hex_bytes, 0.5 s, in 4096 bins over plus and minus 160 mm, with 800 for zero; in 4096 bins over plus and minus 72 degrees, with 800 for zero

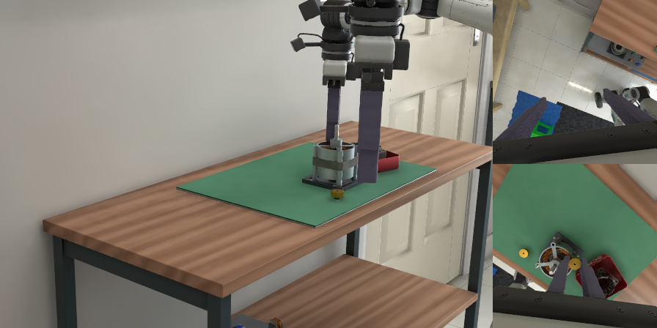R 196 439 1743, 0 100 0, 16 0 99, 25. L 166 298 1054, 0 100 0, 13 0 99, 128. Base. Camera 1343, 0 28 96, 100 -2 0

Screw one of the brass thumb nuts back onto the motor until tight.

8008008007FD801E3AFFE800800800800800800000800800800
